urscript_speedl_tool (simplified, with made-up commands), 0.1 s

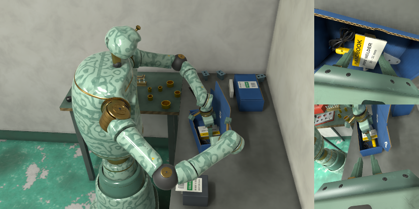R 220 1006 1014, -9 67 74, 99 0 13, 24. L 216 1163 1257, 15 99 3, -12 -1 99, 73. Base. Camera 1222, -3 61 79, 100 5 0

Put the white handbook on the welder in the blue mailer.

right: speedl(in_tool([0.000, 0.000, 0.000, 0.00, 0.00, 0.00]), a=5)
right: rq_move(200)
left: speedl(in_tool([-0.005, -0.002, 0.001, 0.00, 0.00, 0.00]), a=5)
left: rq_move(48)
set_base([0.000, 0.000, 0.00])
